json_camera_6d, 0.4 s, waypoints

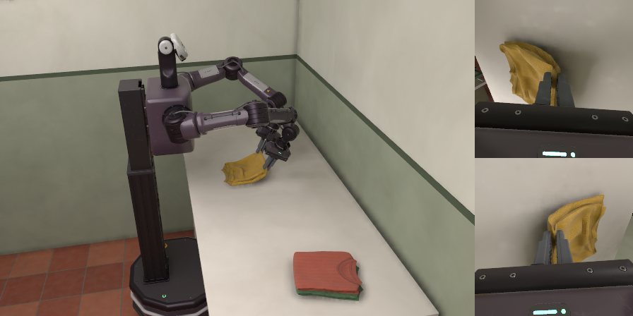R 135 41 1977, -47 74 48, -87 -31 -38, 7. L 109 -32 2107, -42 87 25, 88 34 32, 8. Base. Camera 1087, -2 -87 -49
{"right": {"position": [0.135, 0.041, 1.977], "rotation": [0.134, 0.601, -0.788, -0.872, -0.307, -0.382], "gripper": 0.007}, "left": {"position": [0.109, -0.032, 2.107], "rotation": [-0.195, -0.360, 0.912, 0.884, 0.338, 0.322], "gripper": 0.008}, "base": [0.000, 0.000, 0.000]}

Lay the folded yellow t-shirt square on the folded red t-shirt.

{"right": {"position": [0.102, -0.089, 1.897], "rotation": [0.160, 0.600, -0.784, -0.981, 0.006, -0.195], "gripper": 0.006}, "left": {"position": [0.077, -0.164, 2.026], "rotation": [-0.165, -0.356, 0.920, 0.984, 0.008, 0.179], "gripper": 0.006}, "base": [0.000, 0.000, 0.000]}
